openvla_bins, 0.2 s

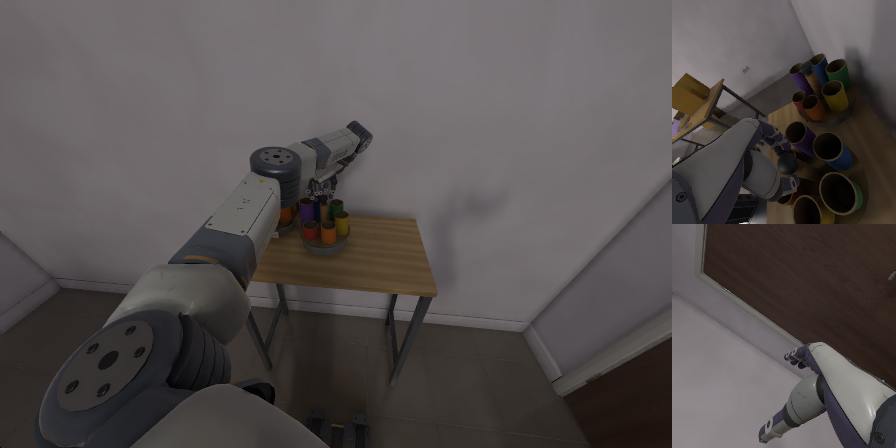R 502 67 205, 22 -67 71, 97 10 -21, 96, tips 15 -12 123, 21 106 124, 4 106 125, -13 107 122, -28 104 102. L -44 -97 773, 0 80 60, 99 -10 13, 36, tips 15 -21 125, 24 -72 125, 7 -72 126, -10 -40 66, -21 -39 59. Head 41 37. Camera 589, 0 -80 -60

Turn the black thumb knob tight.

128 128 128 128 128 128 255 128 128 128 128 128 128 128 128 128 128 128 128 128 128 128 128 128 127 128 129 129 68 128 123 128 128 131 128 128 132 128 128 128 128 128 128 128 128 128
